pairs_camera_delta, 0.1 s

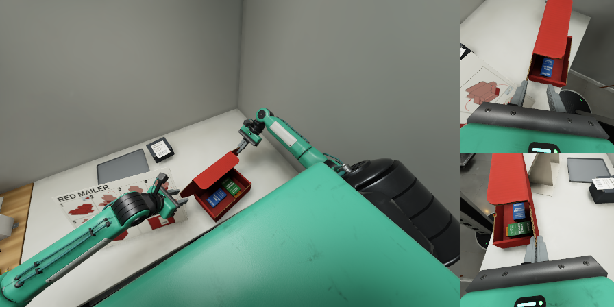R 42 -16 844, -59 75 31, -66 -66 35, 2. L -192 167 641, 36 8 93, 75 57 -34, 42. Base. Head -32 53. Camera 846, 0 -61 -80

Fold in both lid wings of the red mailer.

R: position x=+2 y=+2 z=+0 rotation rx=+1.3 ry=-1.1 rz=+0.7 grip=-1 | L: position x=-23 y=+2 z=+8 rotation rx=+7.0 ry=-1.7 rz=-5.0 grip=+2 | base forward=+0 left=+0 turn_left=+0.0
